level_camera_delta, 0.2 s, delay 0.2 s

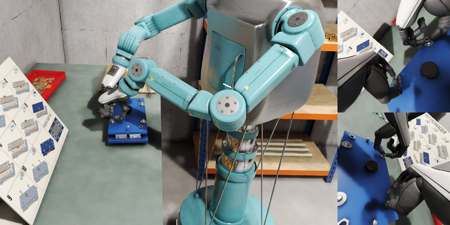R -173 572 1077, 0 100 0, -58 0 -81, 2, tips 18 34 106, 19 58 108, 7 44 65. L -159 572 952, 0 100 0, 100 0 -10, 2, tips 18 -33 107, 19 -57 108, 6 -44 65. Base. Camera 635, 2 49 87, 100 -5 0

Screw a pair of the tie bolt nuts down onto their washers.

R500503500500500500498t500503498i501496498m500500500 L500503500500500500498t501497498i501504498m500500500 B500500500
